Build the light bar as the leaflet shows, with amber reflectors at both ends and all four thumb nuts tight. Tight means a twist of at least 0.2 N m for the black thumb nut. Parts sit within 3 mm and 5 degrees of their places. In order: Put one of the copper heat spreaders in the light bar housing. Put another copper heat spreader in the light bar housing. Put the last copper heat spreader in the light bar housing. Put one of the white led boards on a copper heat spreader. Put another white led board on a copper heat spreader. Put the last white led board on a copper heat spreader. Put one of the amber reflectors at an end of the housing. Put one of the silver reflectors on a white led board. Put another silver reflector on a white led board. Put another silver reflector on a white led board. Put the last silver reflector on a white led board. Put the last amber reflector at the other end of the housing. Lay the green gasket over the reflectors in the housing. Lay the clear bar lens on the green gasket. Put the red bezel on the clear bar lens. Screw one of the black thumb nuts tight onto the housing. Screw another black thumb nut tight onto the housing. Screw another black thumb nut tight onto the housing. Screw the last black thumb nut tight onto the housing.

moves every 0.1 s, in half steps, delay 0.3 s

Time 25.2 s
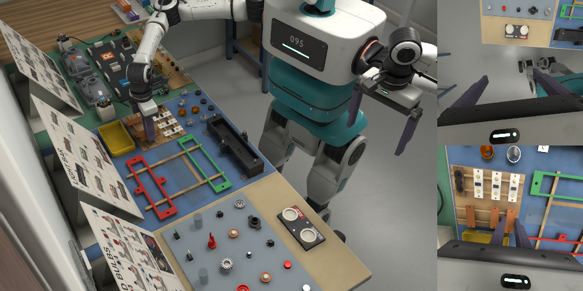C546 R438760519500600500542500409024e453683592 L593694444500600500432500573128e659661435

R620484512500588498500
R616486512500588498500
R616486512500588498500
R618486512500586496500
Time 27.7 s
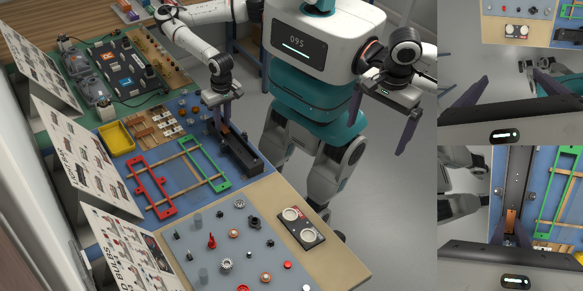C546 R498760524500600500414500449024e453688585 L593694444500600500432500573128e659661435

R500510500
R500510500
R500510500
R500510500
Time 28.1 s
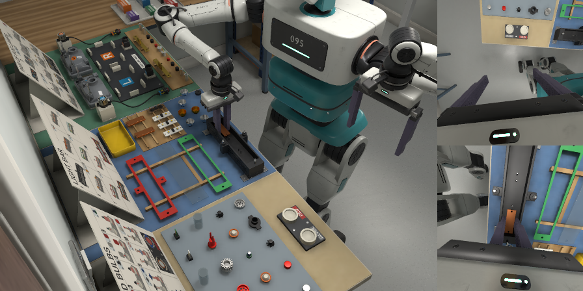C546 R498763524500600500414500449024e453690585 L593694444500600500432500573128e659661434

R500512500
R500512500
R500500500
hold
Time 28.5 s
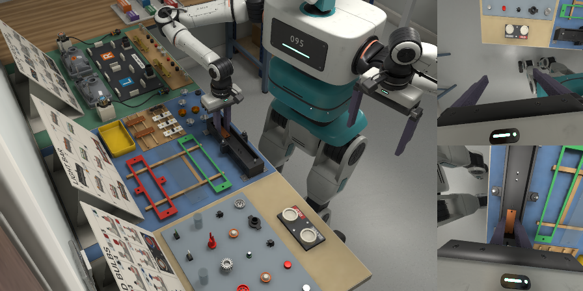C546 R498765524500600500414500449024e453690585 L593694444500600500432500573128e659661435

hold
hold
hold
hold
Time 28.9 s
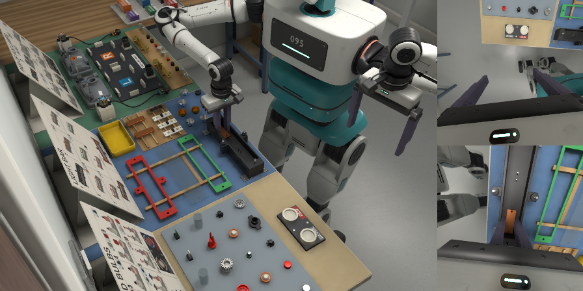C546 R498765524500600500414500449024e453690585 L593694444500600500432500573128e659661434

R500500502500500500510
R500500502500500500504
hold
R500478500
R500450500
R486428499500488500500
R466424501500474502507
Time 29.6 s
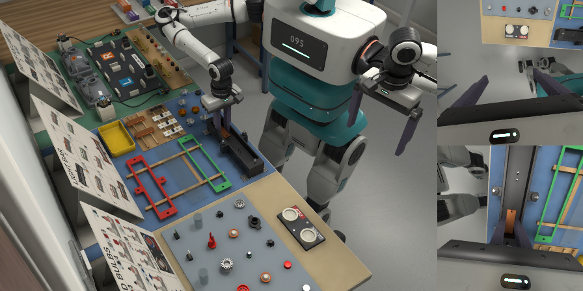C546 R498764524500600500414500449025e453690585 L593694444500600500432500573128e659661434

R430444501500456500500
R398474506502440498500
R380492508502428498500
R376504509502422500500
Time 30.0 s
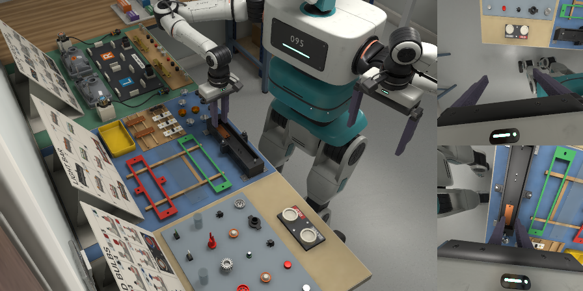C546 R493750525499600500422499438028e453682590 L593694444500600500432500573128e659661434

R376510509500418502500
R376512509500416502500
R376514509500418502500e501492506
R378516506500422502500
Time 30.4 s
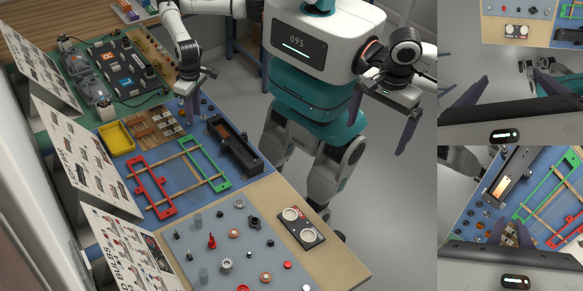C546 R467749526501600500465500406032e454680601 L593694444500600500432500573128e659661434

R388524505500430502500
R402540506500440502500
R434548505500458502500
R470546501500474502500
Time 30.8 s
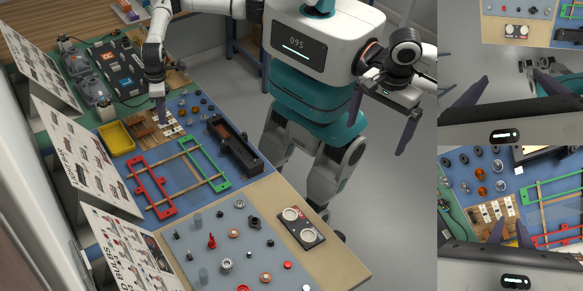C546 R440752528501600500524500403032e454680601 L593694444500600500432500573128e659662435

R492530499
hold
hold
R500500500
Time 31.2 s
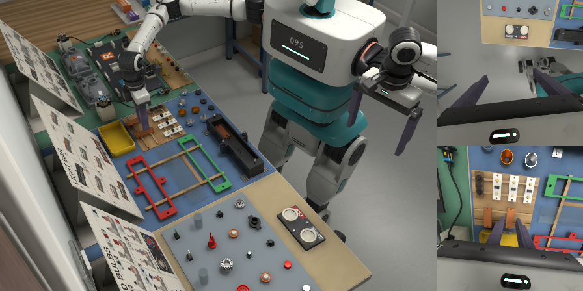C546 R428761529501600500550500413032e454683599 L593694444500600500432500573128e659662435

hold
R498514498500498502500
R498530498
R500532500
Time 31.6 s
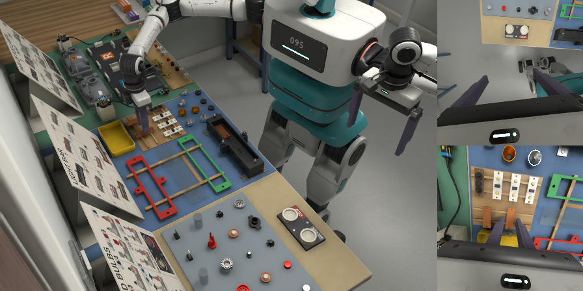C546 R428762529500600500550500413032e454683599 L593694444500600500432500573128e659662435

R500522500
R500510498
R500504500500500500485
hold
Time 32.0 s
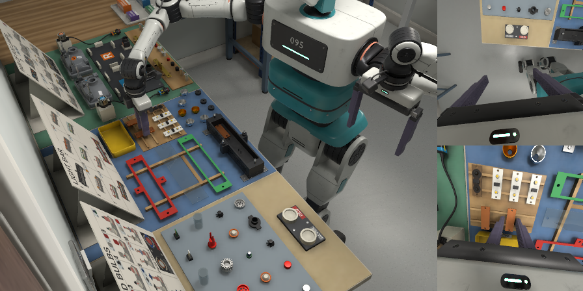C546 R428767529500600500551501414032e454685598 L593694444500600500432500573128e659662435

hold
hold
hold
hold
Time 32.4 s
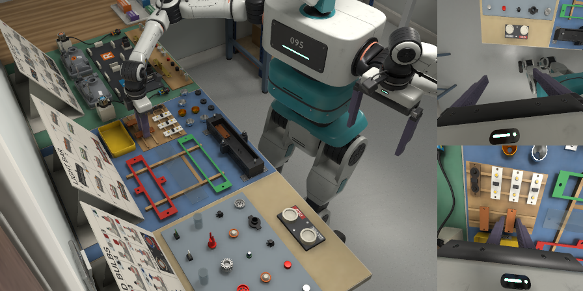C546 R428768529499600500551501414029e454685598 L593694444500600500432500573128e659662435

hold
R502480500500500500490
R504458500500502500500
R531450491500516500500
R567456483500532498500
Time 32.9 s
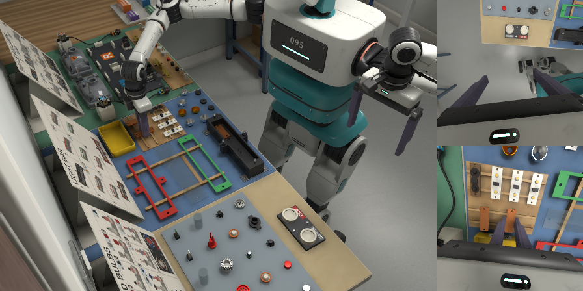C546 R428767529499600500551501414024e454685598 L593694444500600500432500573128e659662435

R598466474500548500500
R618474470500562500500
R627480469500572498500
R627480467498576498500
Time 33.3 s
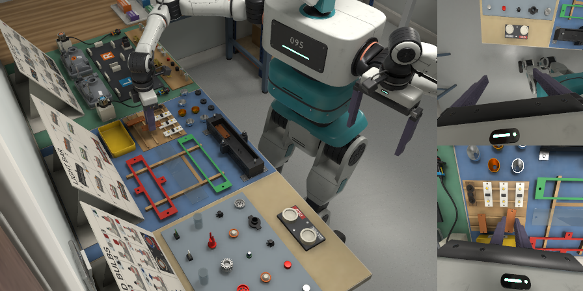C546 R441757525499600500530500405024e454682599 L593694444500600500432500573128e659662435

R629478467500580498500e493494448
R629478467500582498500
R629480467500578498500
R629484469500576498500
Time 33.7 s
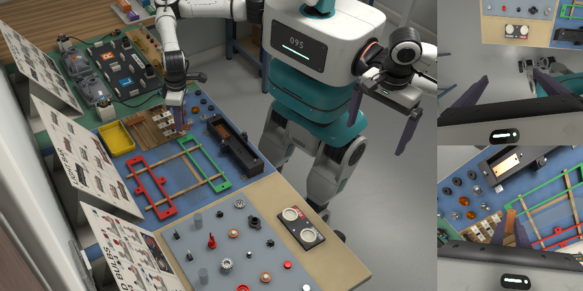C546 R469752519499600500474500403024e453682592 L593694444500600500432500573128e659661435

R622494469498568498500
R610510473498558498500
R576528480500542498500
R539538490500524498500
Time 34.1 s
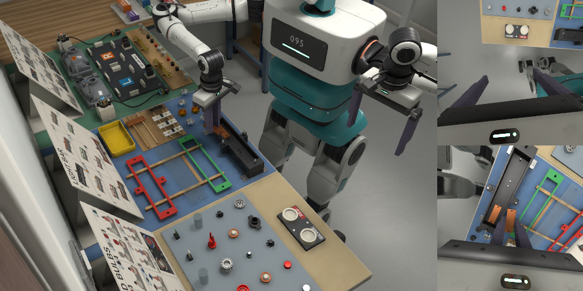C546 R496749511499600500427499432024e453684572 L593694444500600500432500573128e659661434

R512530497498512498500
R502514500
hold
hold
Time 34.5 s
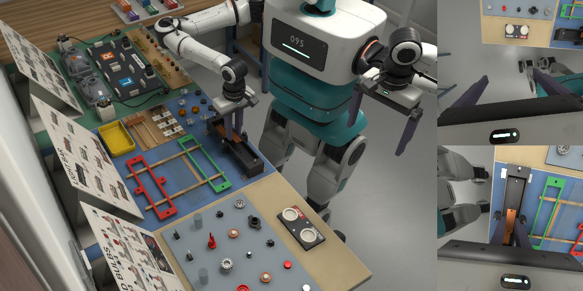C546 R507756509500600500414500449024e456689563 L593694444500600500432500573128e659661435

hold
R498502498
R500504498502500500500
R500508500
R500510500
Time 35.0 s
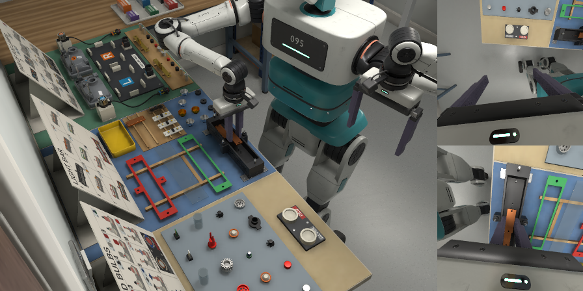C546 R507756509500600500414500449024e456689563 L593694444500600500432500573128e659661434

R500510500
R500510500
R500510500
R500508500
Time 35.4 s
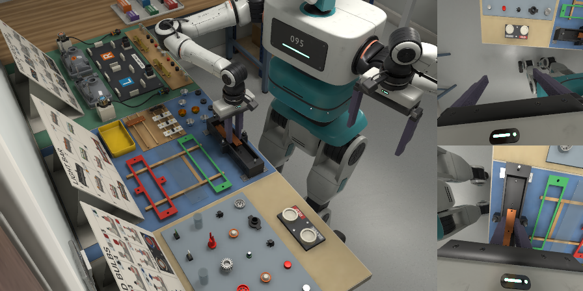C546 R507758508500600501414500449024e456690563 L593694444500600500432500573128e659661434

R500508500
R500510500
R500510500
R500510500
